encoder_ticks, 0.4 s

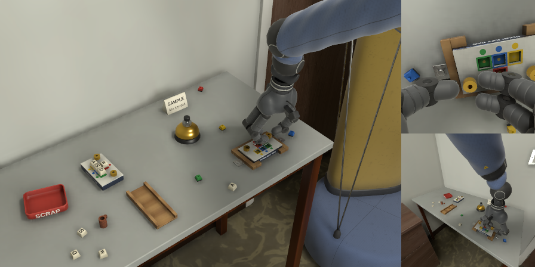R joints 97 13 134 138 43 -26 -154, 246 -543 26, -11 -8 -99, 33 -94 4, 20, tips 0 -22 159, 15 21 160, -15 20 160. Torso joints 786. Camera 1293 -824 919, -77 7 -64, 9 100 0
3148,2191,3572,3614,2532,1756,300,20,0,-22,159,15,21,160,-15,20,160,786

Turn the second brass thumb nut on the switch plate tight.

3162,2270,3562,3614,2616,1750,183,20,0,-22,159,15,21,160,-15,20,160,786
